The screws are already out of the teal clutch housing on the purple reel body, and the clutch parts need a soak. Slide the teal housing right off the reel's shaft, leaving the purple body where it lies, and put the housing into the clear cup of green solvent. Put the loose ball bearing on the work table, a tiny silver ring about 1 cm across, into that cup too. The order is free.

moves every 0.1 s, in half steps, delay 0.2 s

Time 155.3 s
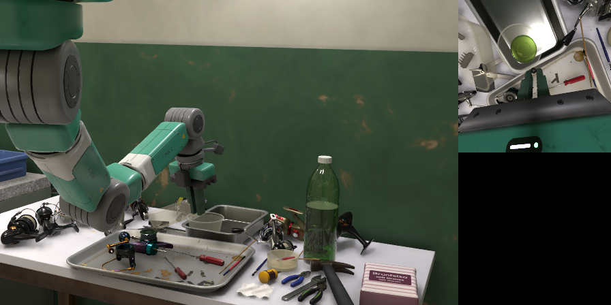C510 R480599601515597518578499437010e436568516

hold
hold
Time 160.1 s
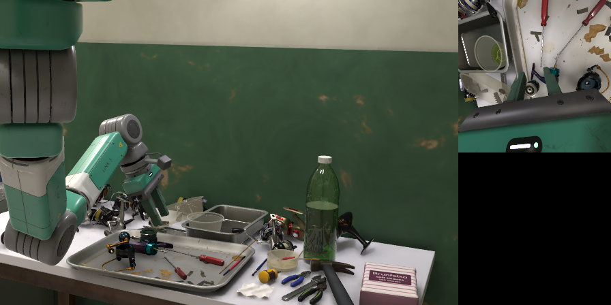C510 R458600585540591514472526407036e414582500

R475522473507534500500
R481516481505524501500
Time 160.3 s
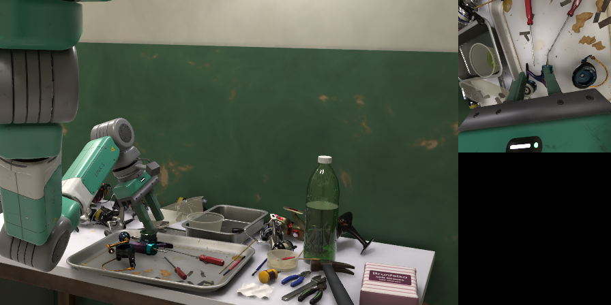C510 R455603581541590512459529414036e413583497

R491510489503514501500
hold
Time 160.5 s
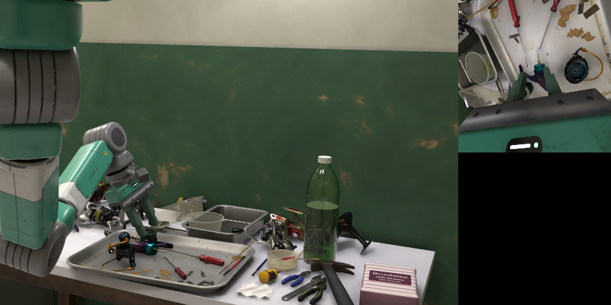C510 R452605578542590509449532420036e412585495

hold
hold
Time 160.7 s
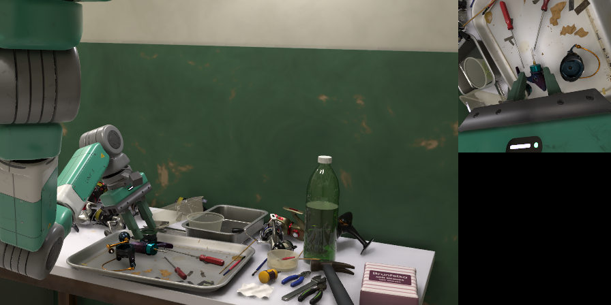C510 R451606577542590508444533424036e411585494

R505510501
R511522503
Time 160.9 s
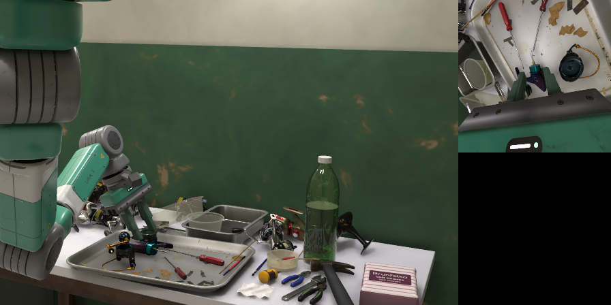C510 R451606577542590507444533424036e411585494

R518538503e503506493
R521546504500498500500
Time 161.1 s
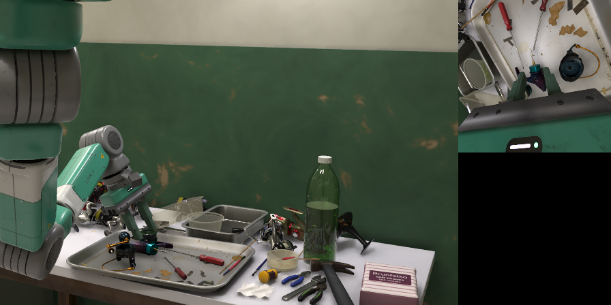C510 R451606577542590508444533424036e411585494

R518540503
R513528502
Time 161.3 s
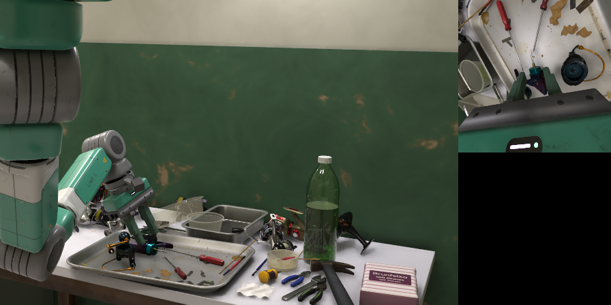C510 R452609577542590507444532424036e412586493

R507514503
hold
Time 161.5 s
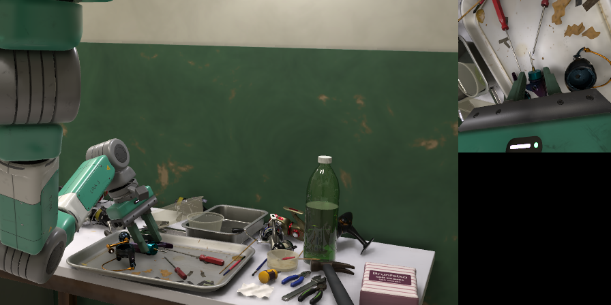C510 R455614578542590507445532423036e413586492

hold
hold
